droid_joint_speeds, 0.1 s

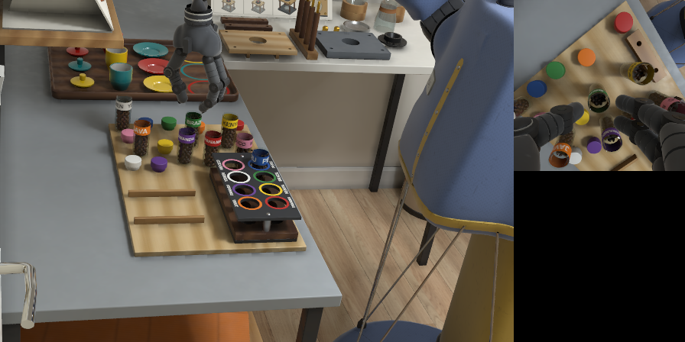R joints 129 23 -120 111 -63 31 25, 681 -49 136, -6 3 -100, -87 49 7, 40, tips 0 -32 177, 15 30 178, -15 31 178. Torso joints 508. Base. Camera 727 1701 960, -10 -86 -49, -99 4 13

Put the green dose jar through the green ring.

[-0.07, -0.01, -0.01, 0.00, 0.02, -0.08, 0.01, 0.73, 0.000, 0.000, 0.000, 0.000, 0.000, 0.000, 0.000, 0.000, 0.000, -0.001, 0.000, 0.000, 0.00]
